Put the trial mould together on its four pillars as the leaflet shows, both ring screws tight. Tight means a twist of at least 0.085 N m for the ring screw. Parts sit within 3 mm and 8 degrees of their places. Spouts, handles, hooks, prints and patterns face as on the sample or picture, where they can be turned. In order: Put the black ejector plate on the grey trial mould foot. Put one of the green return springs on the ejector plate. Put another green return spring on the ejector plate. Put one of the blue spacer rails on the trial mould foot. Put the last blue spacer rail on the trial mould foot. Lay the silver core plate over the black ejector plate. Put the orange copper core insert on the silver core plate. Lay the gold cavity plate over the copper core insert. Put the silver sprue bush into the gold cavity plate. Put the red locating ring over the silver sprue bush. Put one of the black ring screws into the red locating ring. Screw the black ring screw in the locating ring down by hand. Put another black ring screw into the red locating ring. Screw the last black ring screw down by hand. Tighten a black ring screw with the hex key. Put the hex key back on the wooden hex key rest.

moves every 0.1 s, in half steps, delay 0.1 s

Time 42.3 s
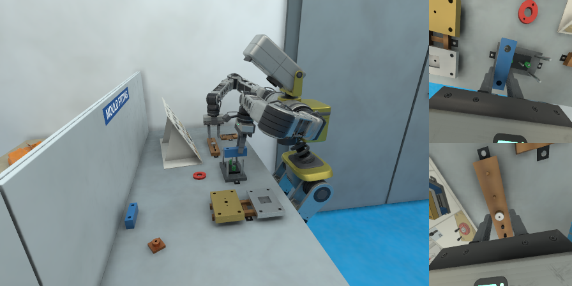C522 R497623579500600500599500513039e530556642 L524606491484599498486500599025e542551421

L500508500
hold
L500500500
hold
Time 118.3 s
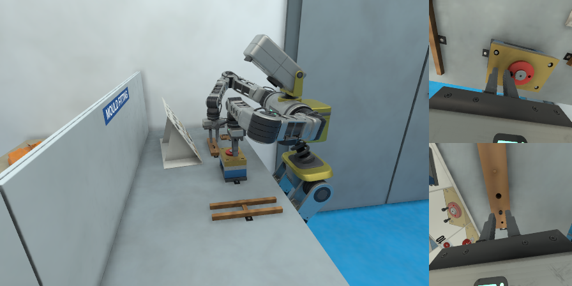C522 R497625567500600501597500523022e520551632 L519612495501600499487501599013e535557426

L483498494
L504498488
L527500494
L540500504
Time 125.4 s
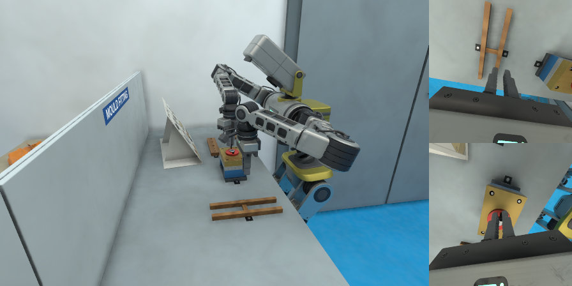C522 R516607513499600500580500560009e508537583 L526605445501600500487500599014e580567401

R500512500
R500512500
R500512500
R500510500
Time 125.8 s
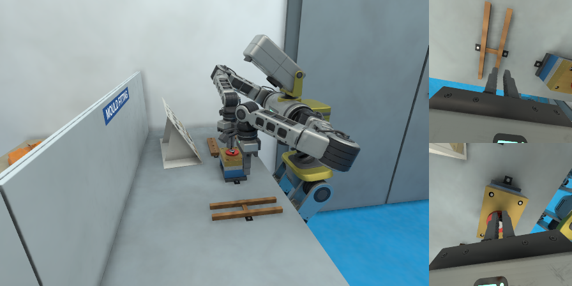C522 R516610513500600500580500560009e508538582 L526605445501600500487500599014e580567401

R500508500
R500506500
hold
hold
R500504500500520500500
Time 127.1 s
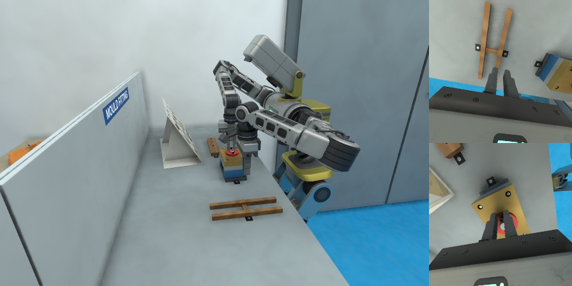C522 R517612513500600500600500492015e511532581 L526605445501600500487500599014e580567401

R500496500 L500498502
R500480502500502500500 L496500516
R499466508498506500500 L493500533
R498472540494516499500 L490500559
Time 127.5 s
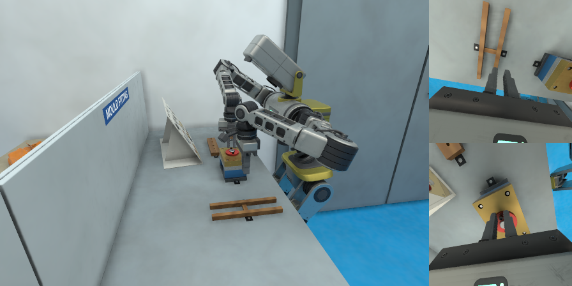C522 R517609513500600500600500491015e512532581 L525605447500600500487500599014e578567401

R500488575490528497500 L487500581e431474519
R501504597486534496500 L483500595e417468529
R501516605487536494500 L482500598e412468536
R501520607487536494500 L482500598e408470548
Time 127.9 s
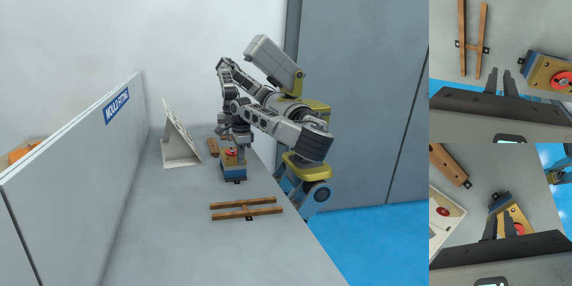C522 R517607530501600492595497470015e515530600 L522605465501600499487501599014e564562405

R501520607487538494500 L482500600e409472558
R501520607487538492500 L482500600e414476565
R501520607487536490500 L482498598e422476570
R499520607487536490500 L482498598
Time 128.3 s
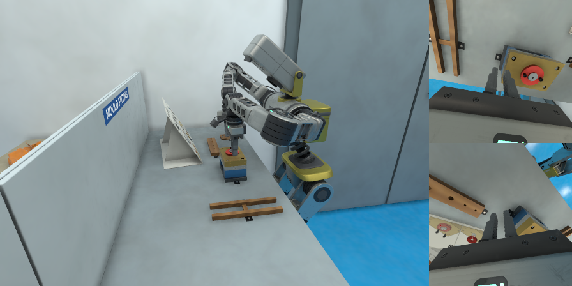C522 R517612553502598481583487446015e525538629 L518605487501600499487501599014e544555417

R499520607490536488500 L482500600502500502500
R501520607490534488500 L482500598
R501520605488534488500 L483502595
R499520607488534486500 L487512575
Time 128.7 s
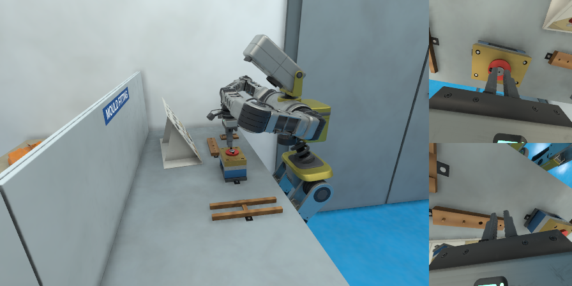C522 R518616576504595470564474428015e548561654 L514605508500600500487500599014e529552435

R499520609490534484500e607602513 L491524549
R501518611492534483500e595580499 L495530522
R501518611490534482500 L500528502e498506502
R501520611488534482500 L504518488
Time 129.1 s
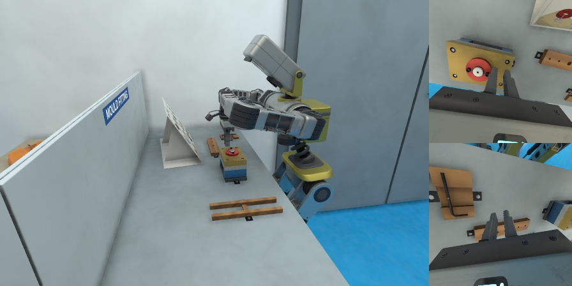C522 R518620599506591460540461417015e572585658 L512610518500600500487500599014e523553446

R501522609491532481500e551514493 L504506484
R500528599492528483500e535500495 L516500490
R501534581494522487500e525492497 L527500498
R502534543e514482502 L536500503
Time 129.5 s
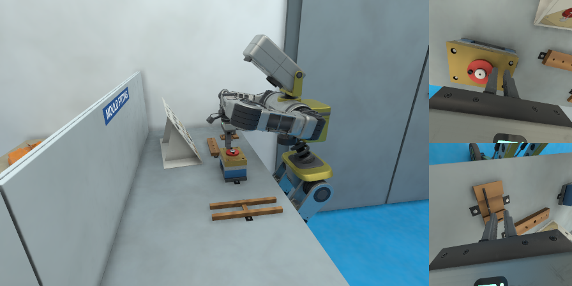C522 R518626621507587451515450415015e584592656 L514611516499600501487499599013e524553444

R503526508e506484503 L540500502
R501516494502500500500 L518498504
R501510496 L497498510
L473498504
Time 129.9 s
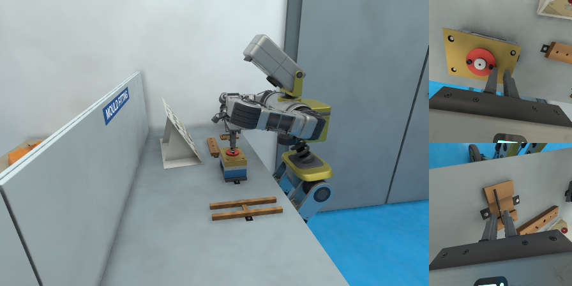C522 R518631623507586450512450414015e586589656 L519611517500600501487499599014e524552445

R498502500 L458500494
L472502486
R500500500 L496500485
L515500492
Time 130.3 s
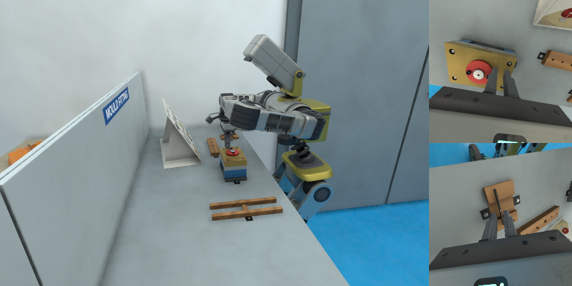C522 R518632623507586450512450414015e586589656 L513611516500600500487500599014e523553445

L526500500
L538500503
L546500506
L523500507
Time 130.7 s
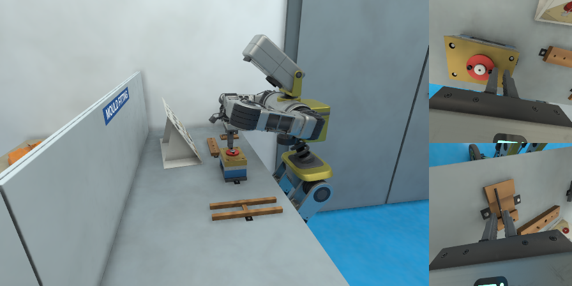C522 R518632623507586450512450414015e586589656 L517611517499600501487499599012e524553444

L497498510
L473500504
L460500494
L472500486
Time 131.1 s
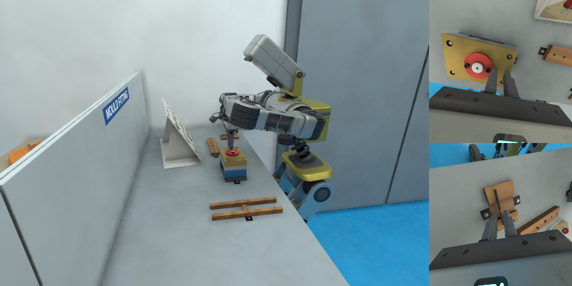C522 R518632623507586450512450414015e586589656 L515611518500600500487500599014e523553446

L494500485
L515500492
L526500502
L538500505
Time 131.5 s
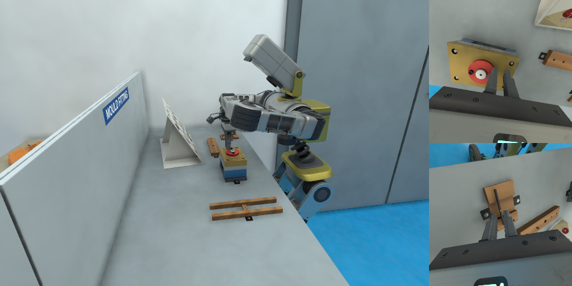C522 R518632623507586450512450414015e586589656 L513611515499600500487499599014e524554444

L547500509
L533500509
L499500510e496492516
L471500504
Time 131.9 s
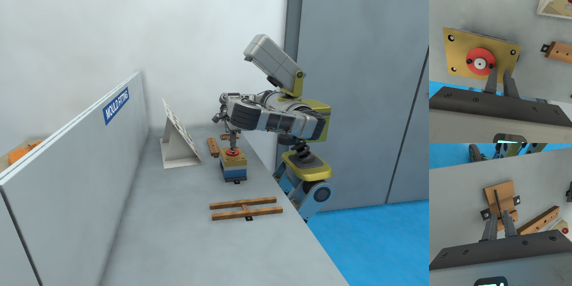C522 R519631623507586450512450414015e586589656 L519611517499600500487500599014e523553445

L458500496
L472500486
L496500485
L515500492
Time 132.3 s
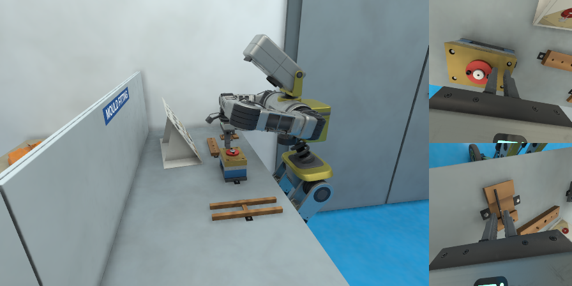C522 R518632623507586450512450414015e586589656 L513611516500600500487500599014e523553445

L526500500
L538500503
L546500506
L523498507
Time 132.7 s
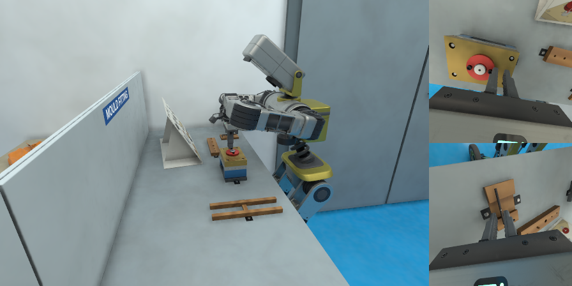C522 R518632623507586450512450414015e586589656 L517611517499600501487499599012e524553444

L497498510
L471500506
L460502496
L471500494
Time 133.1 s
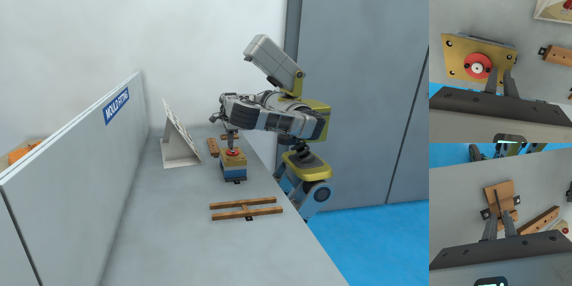C522 R518632623507586450512450414015e586589656 L515611518500600500487500599014e523553446

hold
hold
hold
hold
R501510494 L501500492
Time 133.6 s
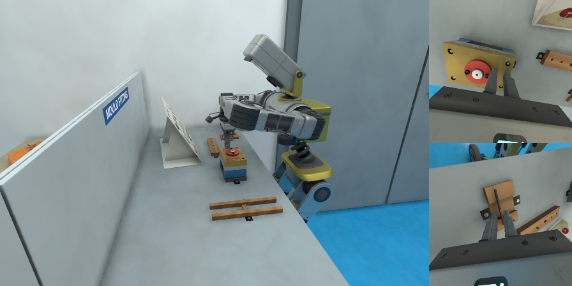C522 R518631623507586450512450414015e586589656 L513611517500600500487500599014e523554446

R502518488 L506500487
R502518488 L516500490
R501514490 L526500500
R503510494 L538500505
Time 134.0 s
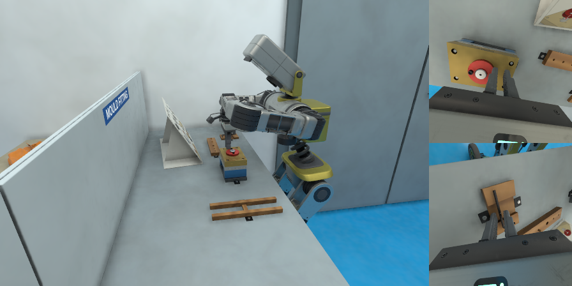C522 R518635621507586450512450414015e587589656 L513611515499600501487499599013e524554444

R502504498500502500485 L546500506
L543502512
R504500501 L530502516e494496517
L479500505
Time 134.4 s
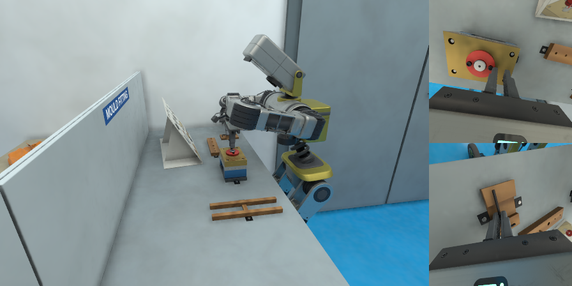C522 R519636621507586450511450414004e587589656 L519611517498600500488500599014e523553445

L456502496
L471500494
L490500497
hold
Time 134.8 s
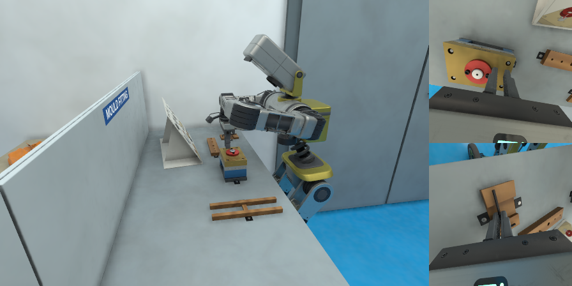C522 R519636620507586450511450414004e587589656 L513611517500600500487500599014e523553446

hold
R500480500500496500500 L501500494
R500460498499488504500 L506500489
R501438490494468513500e488504502 L516500490
R501426478487450522500e477504503 L526498500
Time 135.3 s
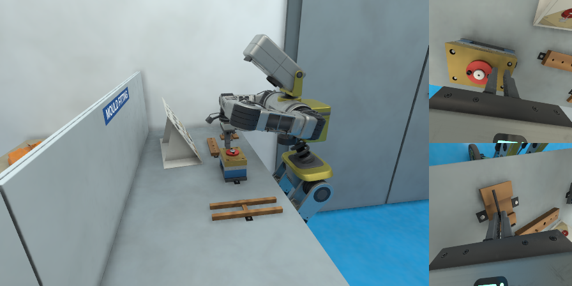C522 R519631620508587450515450415004e586588656 L513611516500600500487500599014e523553444

R498430455484440526500e467496505 L538498503
R499444433484438530500 L548496505
R501462421483438532500 L547484509
R500474415481440532500 L528472504
